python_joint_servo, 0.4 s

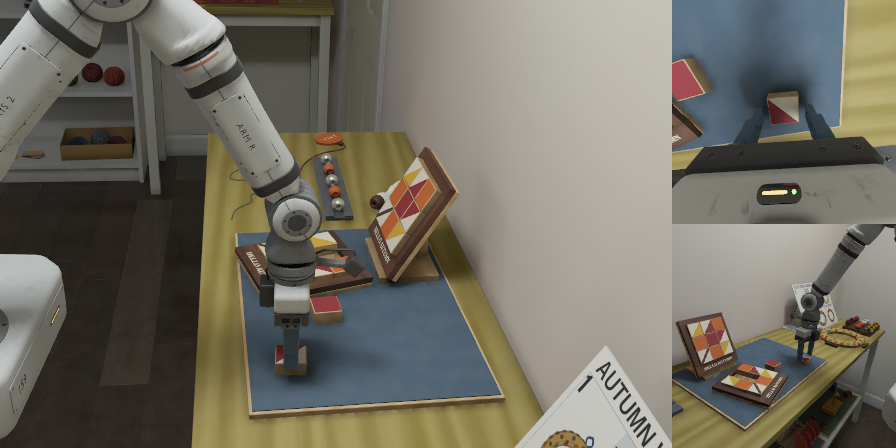R joints -9 35 117 0 28 8, 520 76 50, 0 0 -100, 1 -100 0, 60. Torso joints 504. Base. Camera 533 -905 780, 4 88 -47, 100 -2 4
arm.servo_j([-0.162, 0.604, 2.049, 0.003, 0.487, 0.146])
arm.gripper.move(0.060)
torso.move(0.504)
base.move(0.000, 0.000, 0.000)

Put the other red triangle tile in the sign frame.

arm.servo_j([-0.162, 0.628, 2.048, 0.004, 0.465, 0.146])
arm.gripper.move(0.037)
